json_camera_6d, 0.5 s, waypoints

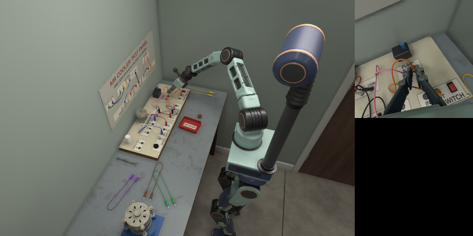R -55 -198 1803, -52 37 77, 47 -64 61, 11. Base. Camera 1245, -2 -69 -72
{"arm": {"position": [-0.055, -0.198, 1.803], "rotation": [-0.716, -0.680, -0.161, 0.466, -0.636, 0.615], "gripper": 0.011}, "base": [0.000, 0.000, 0.000]}

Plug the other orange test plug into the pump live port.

{"arm": {"position": [-0.055, -0.191, 1.811], "rotation": [-0.703, -0.692, -0.161, 0.466, -0.621, 0.631], "gripper": 0.000}, "base": [0.000, 0.000, 0.000]}
